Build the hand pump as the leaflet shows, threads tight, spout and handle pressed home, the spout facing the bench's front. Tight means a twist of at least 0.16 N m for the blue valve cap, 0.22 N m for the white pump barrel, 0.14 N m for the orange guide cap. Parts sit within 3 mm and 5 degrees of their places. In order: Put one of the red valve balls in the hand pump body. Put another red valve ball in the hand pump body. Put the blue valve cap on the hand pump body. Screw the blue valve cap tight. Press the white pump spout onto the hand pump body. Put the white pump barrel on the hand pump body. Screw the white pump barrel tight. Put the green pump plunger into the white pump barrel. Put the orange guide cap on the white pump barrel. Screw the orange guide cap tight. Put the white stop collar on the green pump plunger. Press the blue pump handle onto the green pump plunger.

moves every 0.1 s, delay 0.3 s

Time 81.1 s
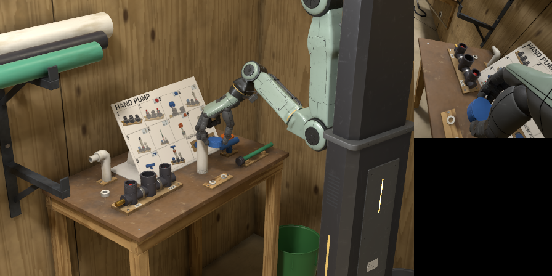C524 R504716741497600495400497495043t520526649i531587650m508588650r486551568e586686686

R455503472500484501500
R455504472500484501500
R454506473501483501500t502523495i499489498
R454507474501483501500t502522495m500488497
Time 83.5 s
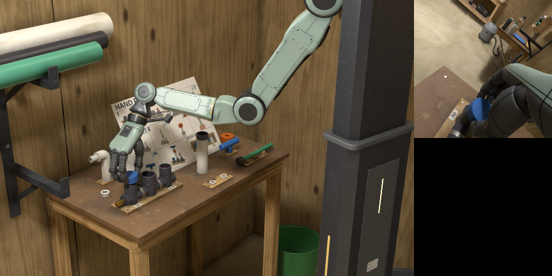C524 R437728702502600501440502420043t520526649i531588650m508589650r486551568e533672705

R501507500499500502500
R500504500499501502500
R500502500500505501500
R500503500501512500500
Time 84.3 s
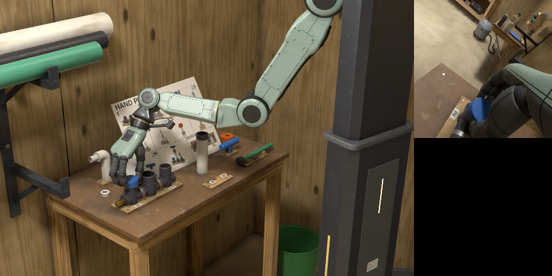C524 R437732702500600500433500426043t520525649i531587650m508588650r486551568e536674704

R500503500500531500500
R500502500501529500500t502523495i499490498m500489497
R500502500501529500500t502524495i499489498
R500502500500529500500m500488497
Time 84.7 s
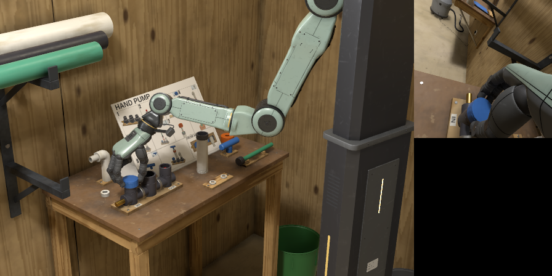C524 R437732701500600500406500465043t519525649i531587650m508588650r486551568e547680699

R500502500500528500500
R500502500501528500500
R500502500501529500500t502522495i498490498m500489497
R499502500501530500500
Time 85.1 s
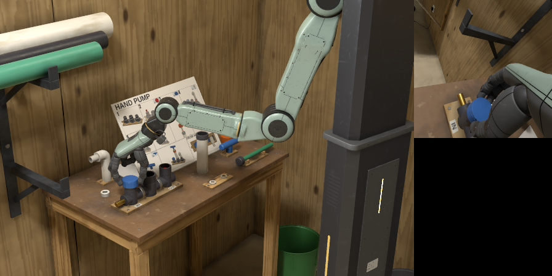C524 R437732701500600499400500509043t519525649i531587650m508588650r486551568e553682694

R500502500500531500500t502520496i498491498m500490497
R500502500500532500500
R499502500500533499500
R499502500500536499500t503522495
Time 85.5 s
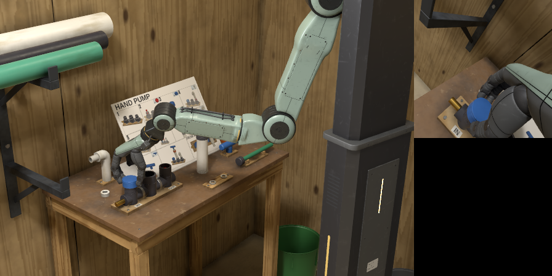C524 R437732701499600500414500550043t519525649i531587650m508588650r486551568e551681691

R499502500501538499500t503523495i499490498m500489497
R499501500501538499500t503524495
R499501500500538499500
R499501500500537500500
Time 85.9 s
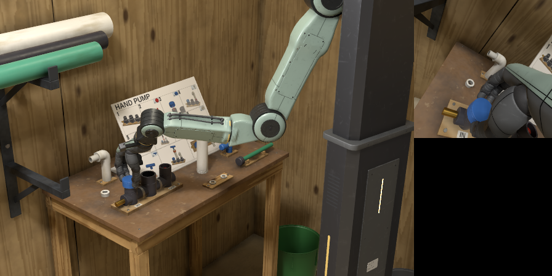C524 R436732701499600499450500586043t519525649i531587650m508588649r486551568e542677687

R499501500500536500500
R500501500500530499500t504522495i498490498
R500501500500523499500
R500501500500514499500
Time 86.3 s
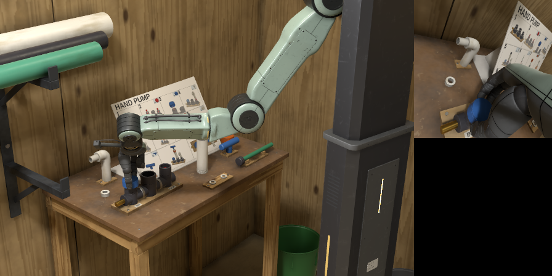C524 R436732701499600500505500600043t518525649i531587650m508588649r486551568e525668683

Rt504523495
hold
hold
Rt502515497i499493499m500493498
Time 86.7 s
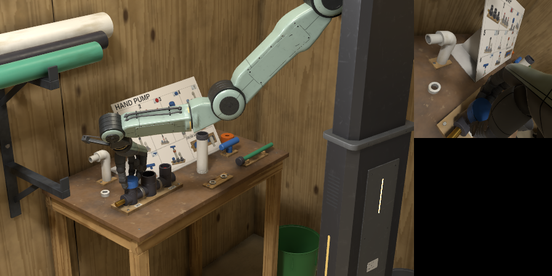C524 R436732701500600500539500592043t519525649i531587650m508588649r486551568e512658682

R499501499500499500500t500502500i500499500m500499500
Rt500499500i500501500m500501500
R500501500500497500500
R500501500500490500500t500499500m500501500
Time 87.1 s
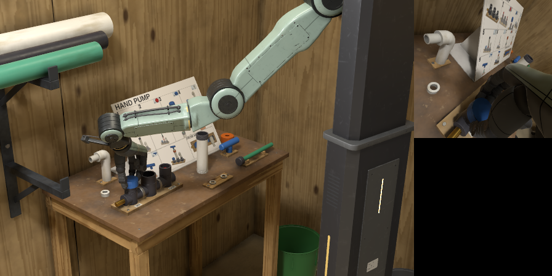C524 R436732701500600500539500592043t520525649i531587650m508588650r486551568e512657682

R500501500500483500500t500499500i500501500
R500500500500476500500t500496500i500504500m500504500
R501500499500469500500t499496500i500505500
R501500500500465501500i500502500m500502500
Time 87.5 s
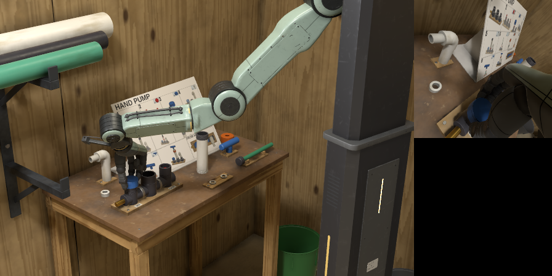C524 R436733701500600500532500595047t520523649i531589650m508590650r486551568e514660682

R501500500500463501500t500498500r500498505
R501500501500462501500t500500499m500499500r500497508
R501500501500463501500r500497508
R501500500500465501500t500501500r500499506
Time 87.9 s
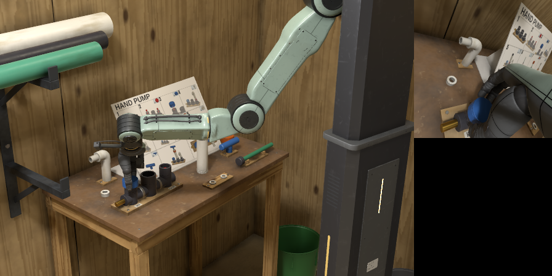C524 R436733701500600500488500599055t519519649i531593650m508594650r486551568e529671684

R500500500500467500500r500500504
R500501501499468500500
R500500501499469501500r500500502
R500500500499471501500
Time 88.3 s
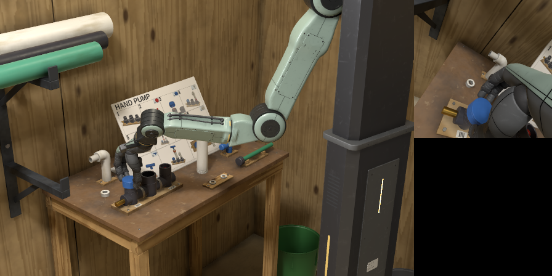C524 R437733701500600500436500577054t519519648i531592650m508593650r486548577e545679688

R500500500499472500500
R499500501499473501500
R500501501500473501500
R500501500500473500500
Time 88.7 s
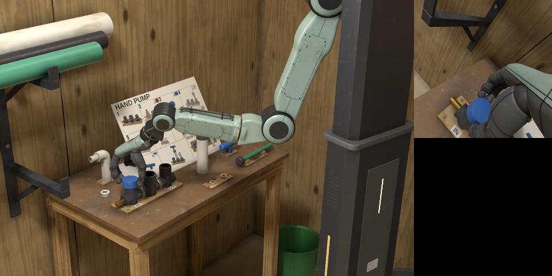C524 R437733701500600500408500538054t519520649i531592650m508593650r486548580e552681692

R500500500499472500500
R500499501499471500500
R500500501500471499500
R500500500500470499500
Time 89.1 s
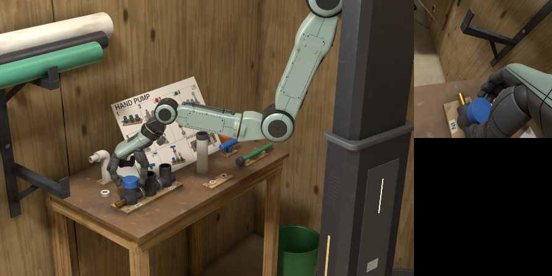C524 R437733701500600501400500497054t519520649i531592650m508593650r486548580e552681695

R500500500499468500500
R500500500499467500500
R500500500500465499500
R500500500500463499500
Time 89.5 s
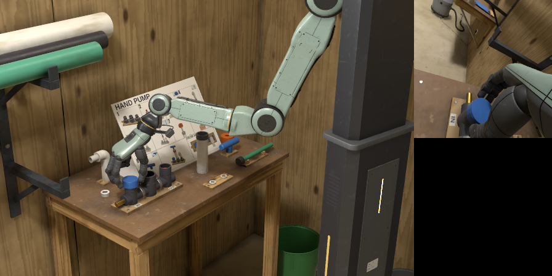C524 R437733701500600501412500453054t519520649i531592650m508593650r486548580e545678700

R500500500500464499500
R500500501500465499500
R500499500500470499500
R500499500500477499500
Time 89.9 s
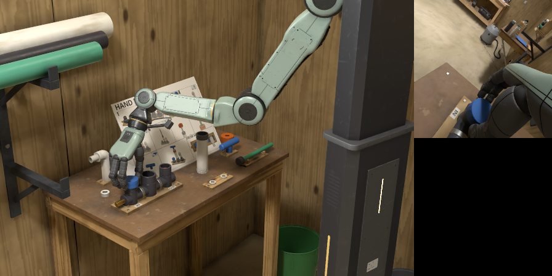C524 R437733701499600500449500414054t519520649i531592650m508593650r486548580e530671706

R501499500500487499500
hold
R501500500500500500500
hold
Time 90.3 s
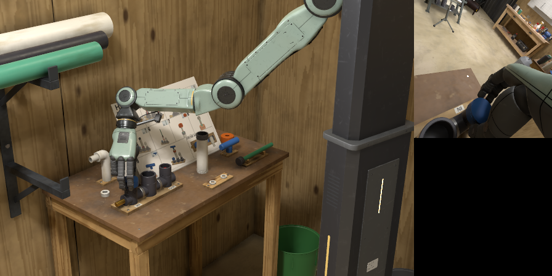C524 R436733701500600500492500400054t519520649i531592650m508593650r486548580e515659710

Rt500502500i500499500m500499500
Rt500505500i500495500m500495500
hold
R501500499500501500500t500500499i500495500m500495500
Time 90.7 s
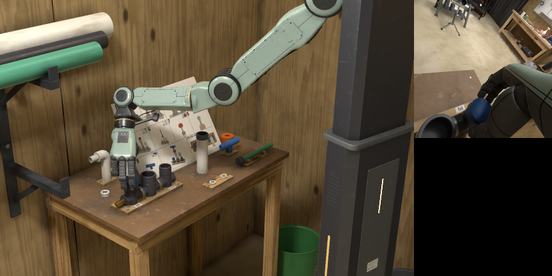C524 R437733701500600500495500400054t519520649i531592650m508593650r486548580e514658710

R501500499500503500500t501508499
R500500499500509500500t503530493i498487497m499488496r500501497
R500500500500516500500t506550483i497478494m499479492r500500496
R500500500500524500500t506553479i497476493m499478491
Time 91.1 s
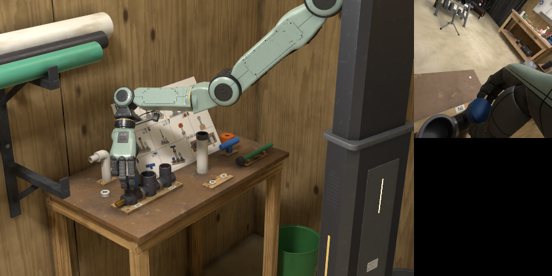C524 R437733701500600500494500400047t519521649i531587650m508588650r486548580e514658710

R500499499500532500500t506549481m500478492r500500497
R500499499500536500500t505542486i498479495m500481494r500500497
R499500499500537501500t504535490i498483496m500485495r500500497
R499500499500537501500t503528493i498486497m500488496r500501497
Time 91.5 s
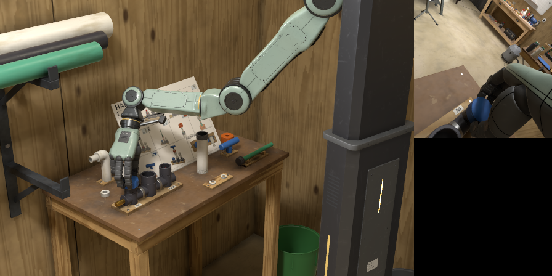C524 R437733702501600500465500406042t519525648i531586650m507586649r486548576e522665708

R500500499500536501500t502521496i498490498m500492498r500501497
R499500499500534501500t502513498i499494499m500495499r500501497
R499500499500531501500t502510498i499496499m500497499r500501497
R499500499501530500500t502509499i499497500r500501497
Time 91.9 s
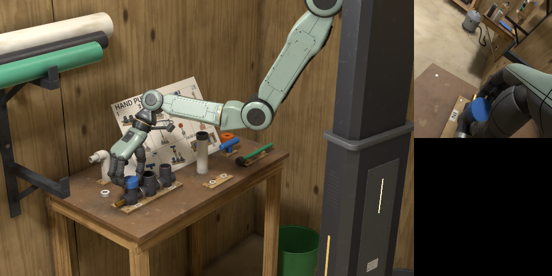C524 R437733702501600500421500439043t519524649i531586650m508586649r486549572e539675703

R499500500501529500500t503512498i499496499r500501498
R499500500500528501500t503518497i499492499m500493499
R500500500500528501500t504528494i499487497m500489497r500501500
R500499499501528500500t504531492i499486497m500488496
